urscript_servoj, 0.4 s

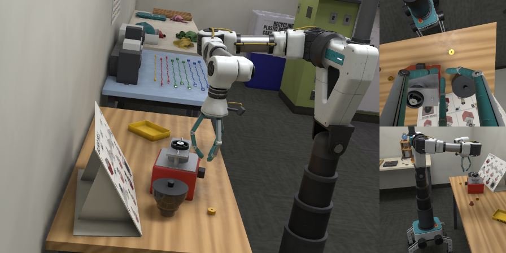R joints 83 21 -92 116 81 -89 55, 459 47 178, 0 -1 -100, 76 65 0, 22, tips 0 -19 198, 14 8 197, -14 8 197. Torso joints 404. Base. Camera 923 1397 772, -26 -91 -33, -96 23 14
servoj([1.4528, 0.3702, -1.6099, 2.0302, 1.4199, -1.5565, 0.9631])
rq_move(223)
set_thumb([0.000, -0.019, 0.198])
set_index([0.014, 0.008, 0.197])
set_middle([-0.014, 0.008, 0.197])
set_torso([0.404])
set_base([0.000, 0.000, 0.0000])

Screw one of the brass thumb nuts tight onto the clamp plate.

servoj([1.3567, 0.2441, -1.7991, 1.9267, 1.2543, -1.3926, 0.1682])
rq_move(198)
set_thumb([0.000, -0.026, 0.199])
set_index([0.023, 0.013, 0.199])
set_middle([-0.023, 0.013, 0.199])
set_base([0.000, 0.000, 0.0003])
